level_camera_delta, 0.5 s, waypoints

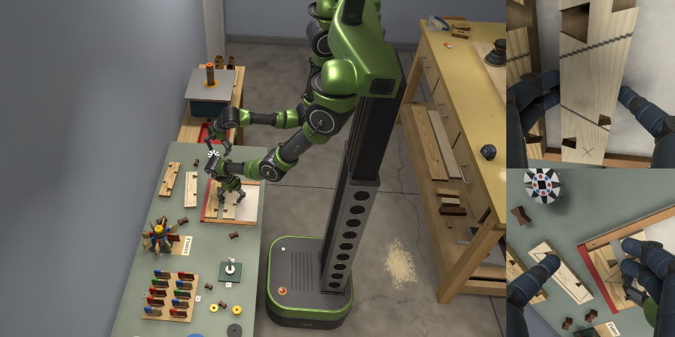R -150 1392 1425, 0 100 0, 92 0 -39, 62, tips 0 -40 145, 12 39 147, -12 39 147. L -88 1546 1249, -3 100 1, 100 3 -6, 55, tips 0 35 145, 12 -37 146, -12 -37 146. Base. Camera 1575, 1 73 68, 100 -1 0

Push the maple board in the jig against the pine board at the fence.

R500500500500500500499t500500500i500500500m500500500 L500500500500500500508t500505500i500497500m500497500 B500500500
